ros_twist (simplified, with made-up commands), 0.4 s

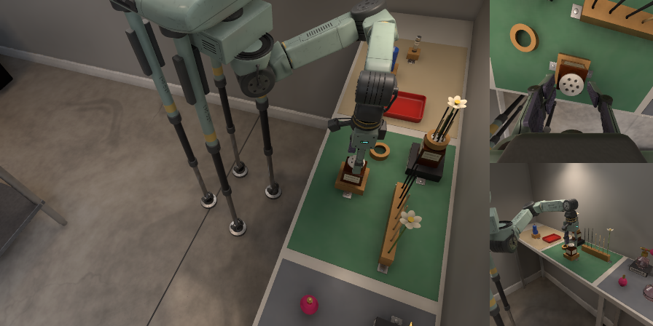R 618 -34 111, 0 0 -100, 53 -85 0, 56. Base. Camera 830 -571 868, -47 36 -81, 73 68 -12

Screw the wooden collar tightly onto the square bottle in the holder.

twist: {linear: {x: 0.003, y: 0.032, z: 0.028}, angular: {x: 0.00, y: 0.00, z: 0.27}}
gripper: {position: 0.076}
cmd_vel: {linear: {x: 0.000, y: 0.000}, angular: {z: 0.000}}
